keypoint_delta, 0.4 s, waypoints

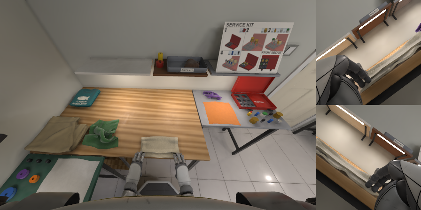R 117 749 175, -4 76 64, -5 -65 76, 73, tips 11 7 134, 25 96 136, 6 96 136, -11 95 131. L -103 749 184, 9 77 64, -10 64 -76, 72, tips 11 -7 134, 25 -95 135, 6 -95 135, -11 -95 132. Base. Head 0 48. Camera 736, 0 74 67, 100 0 0

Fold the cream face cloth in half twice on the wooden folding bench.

R499504483499488516500507490t500500500i500494500m500495499r500500500 L499503483501496508500499499t501499500i500502500m500502500r500500500 B500500500
